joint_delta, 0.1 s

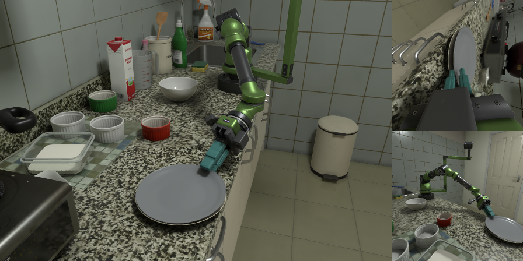R joints -31 68 26 62 -121 50 4, 586 408 42, 84 10 -53, 52 6 85, 12. Camera 1073 879 476, -62 -65 -45, -73 69 0

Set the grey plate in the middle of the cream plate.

R499492499514496504509499
